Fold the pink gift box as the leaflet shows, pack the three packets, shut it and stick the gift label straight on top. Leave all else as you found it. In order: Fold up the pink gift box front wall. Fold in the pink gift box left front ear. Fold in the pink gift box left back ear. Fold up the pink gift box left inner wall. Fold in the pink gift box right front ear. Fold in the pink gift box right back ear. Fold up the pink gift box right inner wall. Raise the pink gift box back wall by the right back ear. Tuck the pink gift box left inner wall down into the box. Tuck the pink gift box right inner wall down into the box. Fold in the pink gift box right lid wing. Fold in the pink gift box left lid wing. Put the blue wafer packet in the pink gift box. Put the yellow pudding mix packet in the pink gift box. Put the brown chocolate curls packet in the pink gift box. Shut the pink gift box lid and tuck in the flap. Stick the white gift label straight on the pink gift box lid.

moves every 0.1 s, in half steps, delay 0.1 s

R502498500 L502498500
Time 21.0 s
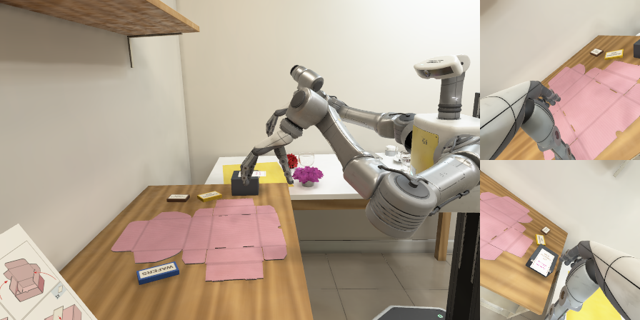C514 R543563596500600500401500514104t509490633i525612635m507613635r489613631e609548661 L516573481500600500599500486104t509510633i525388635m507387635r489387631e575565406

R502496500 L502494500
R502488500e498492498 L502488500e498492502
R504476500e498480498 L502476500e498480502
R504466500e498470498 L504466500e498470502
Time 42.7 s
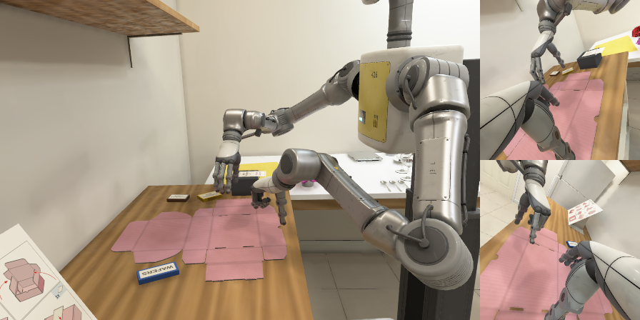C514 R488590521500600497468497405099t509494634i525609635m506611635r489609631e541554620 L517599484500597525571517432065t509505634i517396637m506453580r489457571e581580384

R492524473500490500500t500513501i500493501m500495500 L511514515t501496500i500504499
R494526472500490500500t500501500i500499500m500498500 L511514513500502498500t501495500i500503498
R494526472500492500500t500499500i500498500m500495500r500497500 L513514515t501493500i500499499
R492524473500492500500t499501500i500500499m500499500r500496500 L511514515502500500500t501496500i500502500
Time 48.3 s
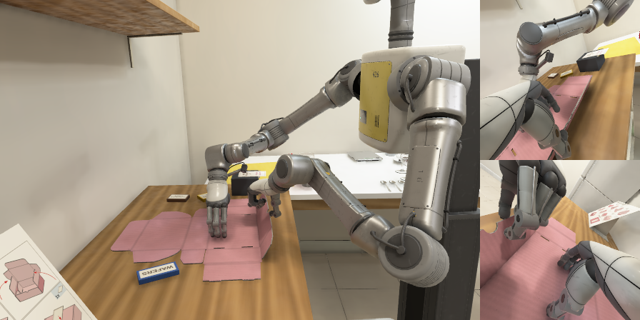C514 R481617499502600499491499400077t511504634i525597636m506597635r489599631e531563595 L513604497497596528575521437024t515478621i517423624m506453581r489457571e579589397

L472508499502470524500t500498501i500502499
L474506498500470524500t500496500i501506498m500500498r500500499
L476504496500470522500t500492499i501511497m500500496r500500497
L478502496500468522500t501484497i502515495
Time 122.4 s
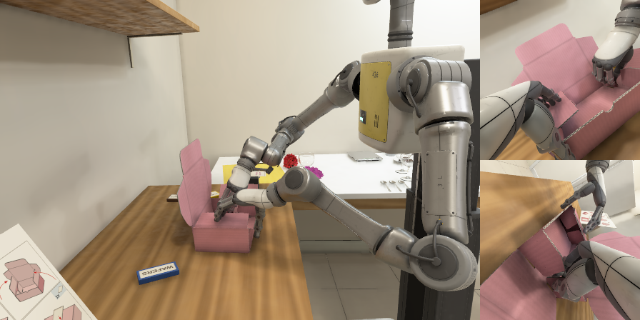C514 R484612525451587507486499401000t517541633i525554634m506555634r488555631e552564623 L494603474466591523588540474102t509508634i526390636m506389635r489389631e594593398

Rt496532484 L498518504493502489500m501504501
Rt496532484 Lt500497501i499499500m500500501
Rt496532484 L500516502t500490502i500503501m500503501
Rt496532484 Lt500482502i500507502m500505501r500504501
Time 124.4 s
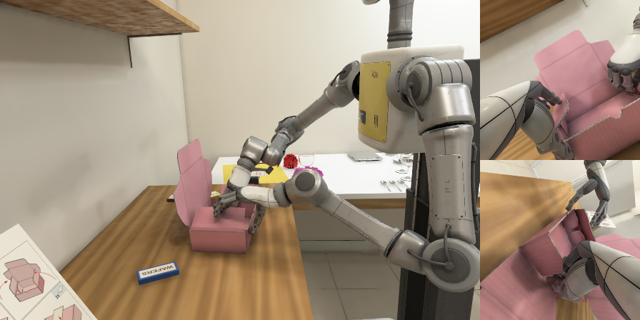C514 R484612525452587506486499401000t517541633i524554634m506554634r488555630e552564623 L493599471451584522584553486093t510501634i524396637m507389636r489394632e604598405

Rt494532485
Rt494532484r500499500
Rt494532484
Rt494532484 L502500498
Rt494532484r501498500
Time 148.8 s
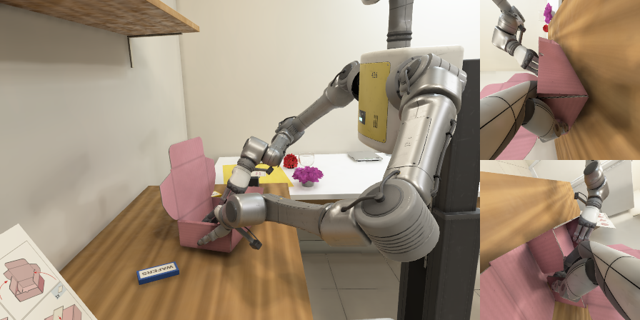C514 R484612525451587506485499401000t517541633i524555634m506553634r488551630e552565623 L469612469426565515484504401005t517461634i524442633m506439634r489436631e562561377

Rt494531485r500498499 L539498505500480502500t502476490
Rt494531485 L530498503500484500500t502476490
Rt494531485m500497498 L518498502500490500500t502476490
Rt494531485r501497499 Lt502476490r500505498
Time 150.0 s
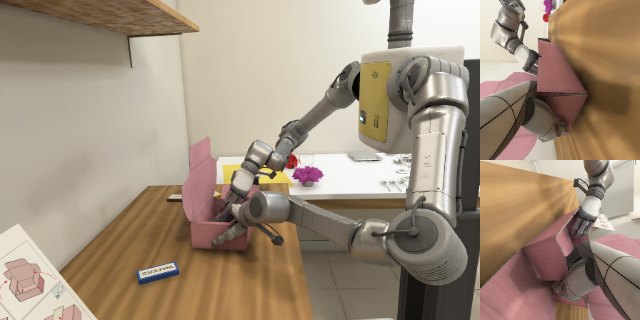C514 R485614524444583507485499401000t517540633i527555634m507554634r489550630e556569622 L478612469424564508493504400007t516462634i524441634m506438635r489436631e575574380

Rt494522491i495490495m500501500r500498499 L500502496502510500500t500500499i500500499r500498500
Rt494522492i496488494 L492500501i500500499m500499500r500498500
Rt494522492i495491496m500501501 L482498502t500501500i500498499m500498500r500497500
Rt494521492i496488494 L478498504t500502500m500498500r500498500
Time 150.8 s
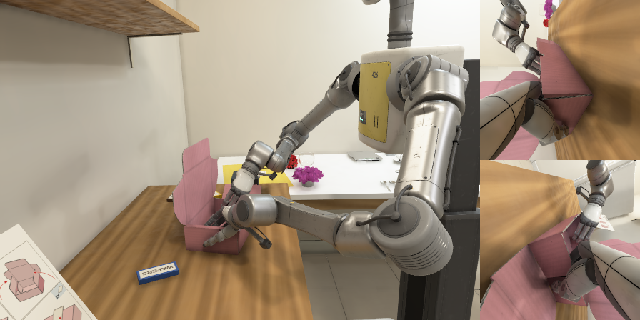C514 R485614524444582507486499401000t517540633i523555634m507554634r489551630e557570622 L472613470425564512488505401015t516466634i524437633m506435635r489432631e567567379

Rt494520493m500497499 Lt500497499i501496501r500503500
Rt494520492i498486493m500498499 Lt500492499i501498501m500502500r500505500
Rt495521492i496489495m500499500 Lt501487497i500502500m500503499
Rt495522492i495491496 Lt502480493i499508497m500506497r500503499
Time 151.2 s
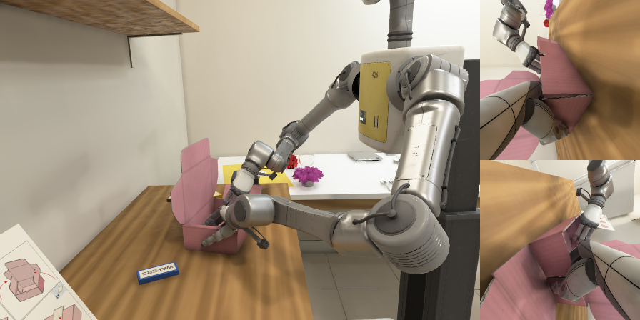C514 R485614524444582507485499401000t517539634i527553634m506553633r489550630e557570622 L471612470425564513487505401014t516465634i525434634m507435635r489435632e566566379

Rt495521492 Lt502478491i499509497m500507497r500505498
Rt495521492i497487494r500497498 Lt502478491i499508497m500508497r500505498
Rt495520493i498485493m500498499 Lt501480492
Rt495520493 Lt501480493m499506498
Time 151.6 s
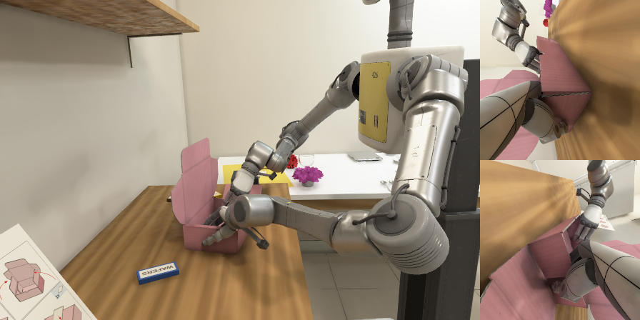C514 R485614524444582507485499401000t517540633i525555635m506553634r489550630e556570622 L471613470425564513488505401005t517460633i524441633m507438634r489436631e566566379

Rt495521492i495488494r500498499 Lt501480492i500504499r500505498
Rt495522492i494491496 Lt501479492m499505498
Rt495522492i495491495m501500500 Lt501479492
Rt495521492i497487494m500499500 Lt501479492
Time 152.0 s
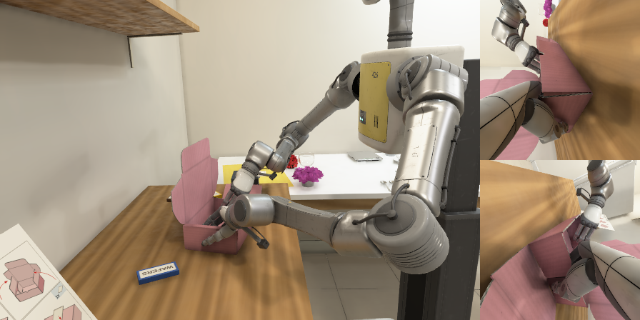C514 R485614524444583507485499401000t517540634i524555635m506553634r489550630e557570622 L471613470425564512488505401005t517461633i524441633m506438634r489437631e566566379

Rt495520492i497485492 Lt501479492
Rt495520492i496486493 Lt501480492
Rt495521492i495488494 Lt500480492
Rt495522492i495490495 Lt500479492
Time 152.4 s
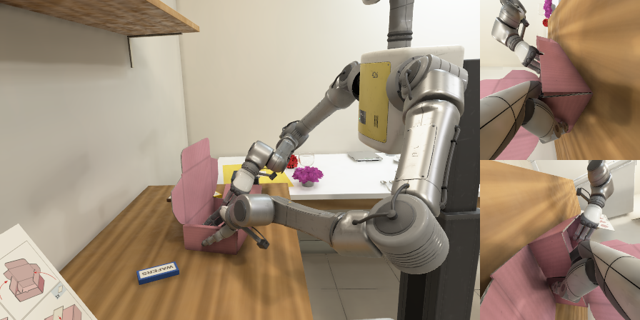C514 R485614524444583507485499401000t517539634i526554634m506553634r489550629e557570622 L471613470425564512488504401005t517461633i524441633m506438634r489437631e566566379

Rt495521492i497486493 Lt500479492
Rt495520492r500497498 Lt500480492
Rt495521492 Lt500480492
Rt495521493i494489495 Lt500480492
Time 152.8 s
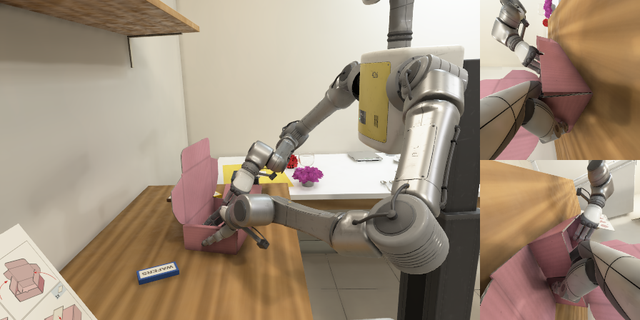C514 R485614524444582507485499401000t517539634i528553634m506553634r489550629e557570622 L471613470425564512488504401005t517461633i524441633m506438634r489437631e566566379

Rt495522492m500501500r500499499 Lt500480492
Rt495522492 Lt500480492
Rt495520492i496485492m500499499 Lt500480492
Rt495519493i497484492 Lt499480492
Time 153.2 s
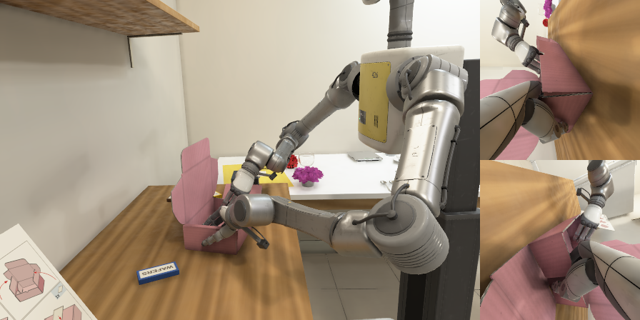C514 R485614524444583507485499401000t517540633i524556635m506554634r489551629e557570622 L471613470425564512488504401005t517461633i524441633m506438634r489437631e566566379

Rt495519493i498483492m500498499 Lt499480492
Rt495518494i501484493 L502498504500500500500t499481493i499503499
R498498502498500496500t496516494i502487494m500499500 L502498504498504500500t498485494i500501499m500504498
R498492500497500490500t496515495i498491496m500501501r500499499 L502500502496510502500t498487496i500500499m500503499r500504499
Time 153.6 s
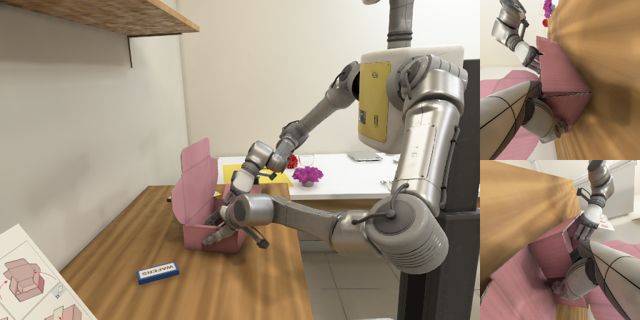C514 R485614524444583507485499401000t517539634i526554634m506553634r489550629e556570622 L471613470425565512487504401005t517461633i524441633m506438634r489437631e565566379

R498492498497500490500t497515495i496495497m500499499 L502500500494512505500t498488496i500499500r500503499
Rt497514496i497494498r500501500 L502500498494512503500t497490496
Rt497512496i498491496m500499499 L502506496496508502500t497491497m500503499r500503499
Rt497511496 L502516498t497491498i500503500m500504499
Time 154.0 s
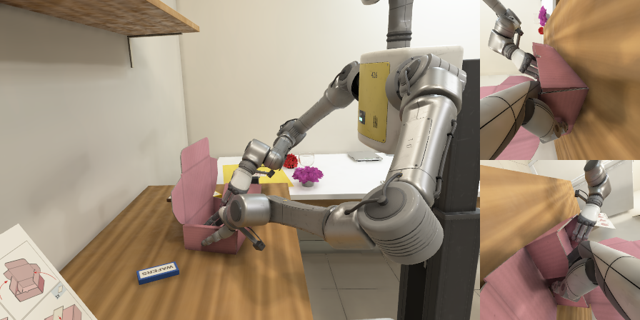C514 R484614524449586506485498401000t517540634i525556635m506554634r489551629e554567622 L471613470424563516480500402006t517460633i524438633m506438634r489437631e561560377

Rt497510497i498491496r500501500 L502524500500500502500t496492498
R500498500t497511497 L500530500t496492498
R500500500500500500500t497511497r500503502 L500528498t501489496m500503499r500501500
Rt497511497r500503502 Lt501488496
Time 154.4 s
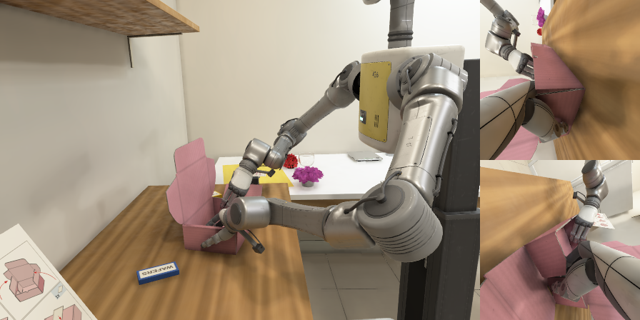C514 R485613524448585506485498401000t517539634i524555635m506554634r489552629e554567622 L470614470424563516478499402006t517461634i524440634m506439634r489439631e561560377

Rt497511496i499493497 Lt501488496
Rt497511496 Lt501489496
Rt497511496 Lt501489496
Rt497510497 Lt501489496
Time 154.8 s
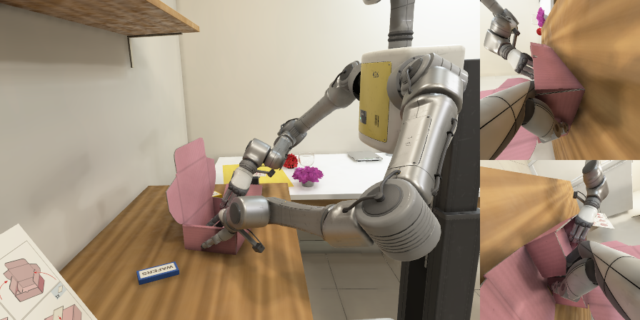C514 R485613524448585506485498401000t517539634i525555635m506554634r489555631e554567622 L471615470425564516478499402006t517461634i524440634m506439634r489438631e560559377

Rt497510497 Lt501489497
Rt497510497 L498520498503500508500
Rt497511497i498493497 L490518501505500514500t501489497m500502499
Rt497511497 L482516504506500520500t501490497i500501500
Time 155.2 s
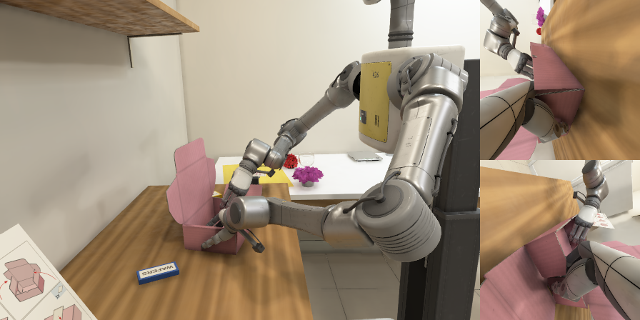C514 R485613524448585506485498401000t517539634i525555635m506554634r489555631e554567622 L470615470424563516479499402006t517461634i524440634m507439634r489438631e560560377

Rt497511497 L478516504506500520500t501490497
Rt497511497 L480518504t501490497
Rt497510496 L482518504t501490497
Rt497510496 L484520501505500514500t501490497
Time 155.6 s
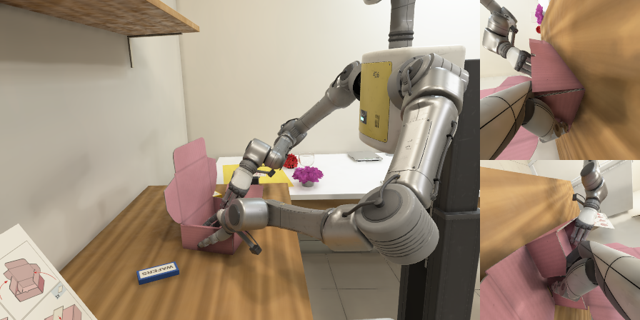C514 R485613524448585506485498401000t517539634i524556635m506554634r489555631e554567622 L468615471422560516479499402006t517461634i524439634m507438635r489437631e560562379

Rt497510496m500500501 Lt501491497
Rt497510497m500499500 Lt501491497
Rt497510497
Rt497510497
Rt497511497
Rt497511497
Rt498514496i498491496m500499499r500499500 L492518501t501488496i499503499
Rt499523491i497485493m500496498r500498499 L496508500503506510500t502478492i499508497m499506498r500503499
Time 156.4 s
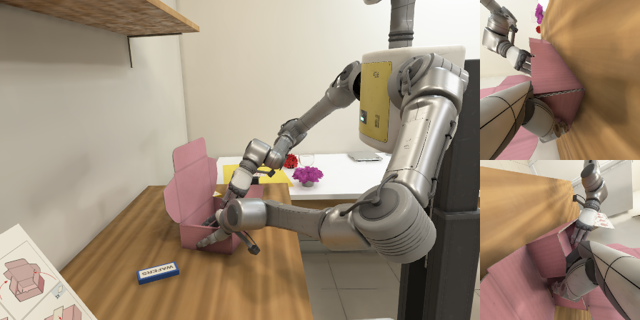C514 R485613524448585506485498401000t517539634i524556635m506553634r489555631e554567622 L467615471422560516479499402006t517461633i524439634m507438635r489437631e559562379

R500500498t500528488i497483491m499495497r500497499 L504500498503510506500t503472488i498512495m499508497r500504499
R499500492t500528488i497482491m499494497 L513498491505502506500t503472488
R501498484t500527489i497481491 L529498483505492506500t503471487m500508497
R504498476t499526489i499480491 L544498478505486506500t503471487r500504499
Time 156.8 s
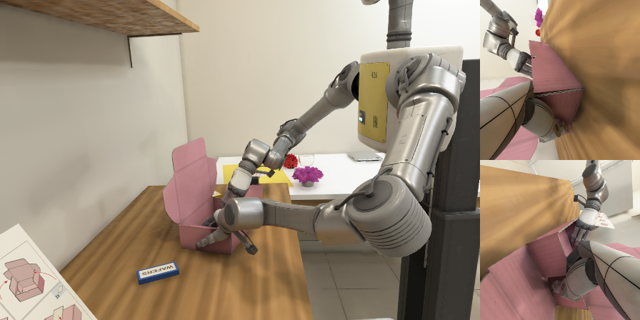C514 R484614524449586506485498401000t517541634i522556635m506553634r489552630e554568622 L467615470423561517477498403005t517461634i524441634m506439635r489439631e558559378

R503498470t499526489i497481491r500499500 L550498477505484508500t503471487e591570506
R501500470t499527489 L550500477505482506500t503471487
R497502472t499526489 L546500480502482504500t503470487
R498502474t499527489 L541500484502484504500t503470487
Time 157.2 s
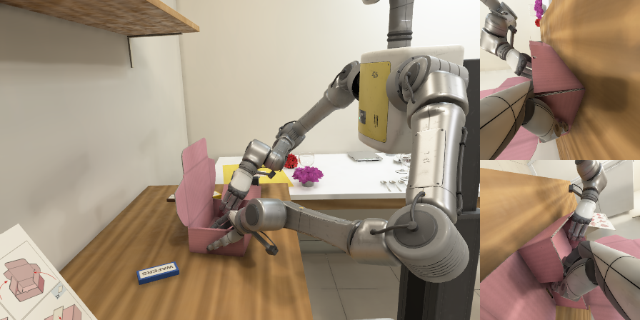C514 R484613518448585506485498401000t517540634i525555635m506552634r489551630e552570617 L476614465420560507490498401005t517461634i523441634m507440635r489439631e576572378

R498502480t499521492i497486494m500496498 L533500487502488504500t503471487
R501502488t499507498i499495498m500499499 L522504494502494504500t503470487
Rt500499500i499500500m500501500 L512506499t503470487i499509496
Ri499501500r500501500 Lt503470487
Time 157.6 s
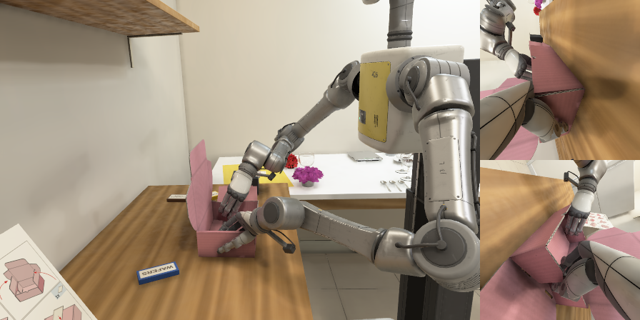C514 R484613514448585506484498401000t517539634i527555635m506552634r489551630e550571614 L482614461420560498501498400005t517461634i523441634m507440635r489439631e587579381

Ri499501500m500501500r500502500 Lt503470487
Rt500500499i500501500m500501500 Lt503470487
Rt500498499i500503499m500503500r500504500 Lt503470487
Rt500497499i500503499m500503500 Lt503471487
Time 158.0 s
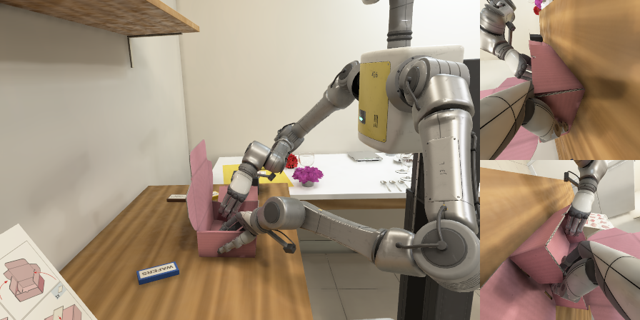C514 R484613513448585506485498401001t516538634i525557635m506554634r489552630e550571613 L482614461420560498501498400005t517461634i523441634m507440635r489439631e587579381

Ri500503499m500503500 Lt503471487r500504498
Rt500498500i500501500 Lt503471487m499508496
Rt500498501i500505501m500506501r500505501 Lt503471487
Rm500507501r500509501 Lt503471487
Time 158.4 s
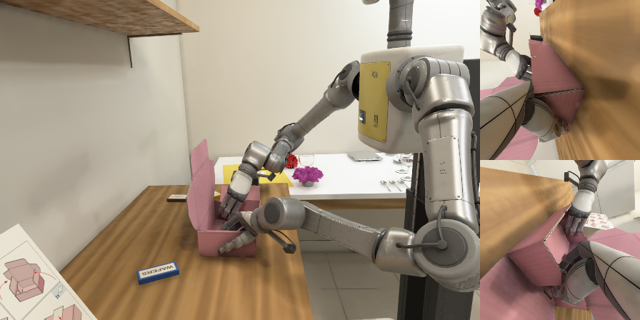C514 R484613514448585506485498401008t516535633i525561634m506557634r489556630e550571613 L482614461420560499500498400005t517460634i523440634m507439635r489439631e587579380

R500492502t500498501i500505501m501508502r500510501 Lt503471487
R499456512499504494500t499495500i500506500m501508501r500511501 Lt503471487
R498416522499508486500t500498500i500502500m501504500r500505501 Lt503471487
R501400532496512482500t499496500i500504500m500505500r500505500 Lt502471487
